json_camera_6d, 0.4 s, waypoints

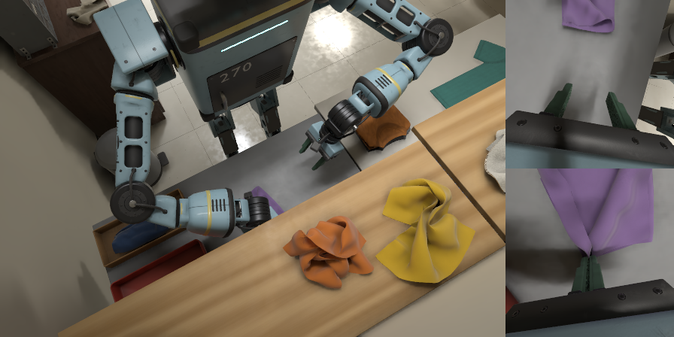R 34 210 1011, 10 45 89, 80 -56 19, 2. L 185 -33 1015, -32 52 79, -54 -79 30, 60. Base. Camera 1045, -6 -37 -93
{"right": {"position": [0.034, 0.210, 1.011], "rotation": [-0.586, -0.695, 0.416, 0.804, -0.564, 0.190], "gripper": 0.002}, "left": {"position": [0.185, -0.033, 1.015], "rotation": [-0.780, 0.330, -0.532, -0.538, -0.788, 0.300], "gripper": 0.060}, "base": [0.000, 0.000, 0.000]}

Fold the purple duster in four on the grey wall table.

{"right": {"position": [0.036, 0.184, 0.984], "rotation": [-0.491, -0.697, 0.522, 0.858, -0.492, 0.150], "gripper": 0.004}, "left": {"position": [0.185, -0.033, 1.015], "rotation": [-0.780, 0.330, -0.532, -0.538, -0.788, 0.300], "gripper": 0.060}, "base": [0.000, 0.000, 0.000]}
